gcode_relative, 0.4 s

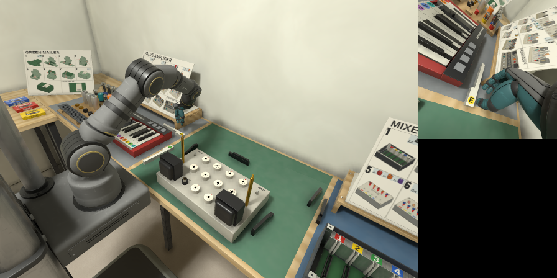R 543 140 86, -7 -9 -99, 31 94 -11, 21, tips 12 23 104, 17 57 105, 4 57 105. Base. Camera -87 -539 610, 65 51 -56, 64 -77 5

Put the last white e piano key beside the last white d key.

G91 G1 X5.5 Y24.2 Z0.1 A2.2 B5.0 C-40.4 S21.0
